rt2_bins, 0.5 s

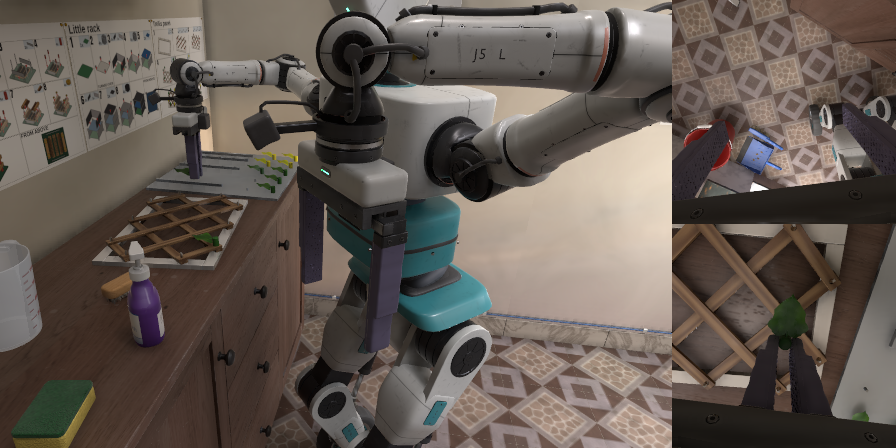R 308 -504 113, -1 0 -100, -56 -83 1, 13. L 364 347 238, 0 0 -100, 0 -100 0, 128. Base. Camera 592 710 529, -47 -78 -42, -87 50 4

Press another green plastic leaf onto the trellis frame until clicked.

0 209 177 125 128 128 134 255 128 128 128 128 128 128 0 128 128 128
